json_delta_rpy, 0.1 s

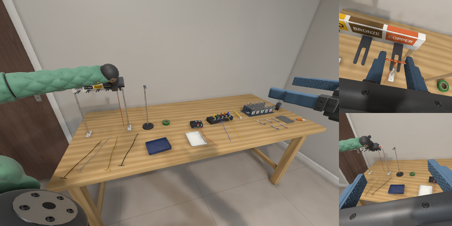R 531 -5 532, 40 92 -7, 92 -39 5, 110. L 646 798 341, 50 58 -64, 76 -65 0, 34. Camera 135 55 630, 73 48 -48, 55 -83 0

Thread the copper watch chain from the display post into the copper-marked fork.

{"left": {"grip": 0.44}}
